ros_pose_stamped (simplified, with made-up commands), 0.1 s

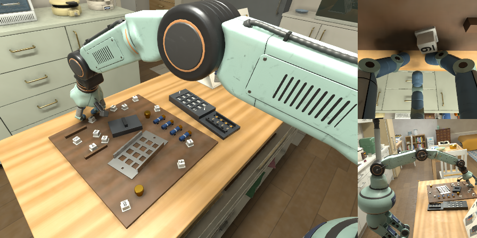R 775 102 20, 47 2 -88, 40 89 23, 27, tips 0 -21 147, 19 11 146, -19 11 147. Base. Camera 148 299 467, 52 -57 -63, -72 -70 4
pose: {position: {x: 0.7754, y: 0.1025, z: 0.0202}, orientation: {x: 0.229, y: 0.943, z: 0.066, w: 0.232}}
gripper: {position: 0.0269}
thumb: {thumb_x: 0.0000, thumb_y: -0.0212, thumb_z: 0.1466}
index: {index_x: 0.0185, index_y: 0.0109, index_z: 0.1464}
middle: {middle_x: -0.0187, middle_y: 0.0109, middle_z: 0.1468}
base: {forward: 0.0000, left: 0.0000, turn_left: 0.000}

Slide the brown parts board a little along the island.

pose: {position: {x: 0.7680, y: 0.1022, z: 0.0212}, orientation: {x: 0.229, y: 0.944, z: 0.066, w: 0.229}}
gripper: {position: 0.0274}
thumb: {thumb_x: 0.0000, thumb_y: -0.0218, thumb_z: 0.1464}
index: {index_x: 0.0188, index_y: 0.0111, index_z: 0.1468}
middle: {middle_x: -0.0190, middle_y: 0.0110, middle_z: 0.1469}
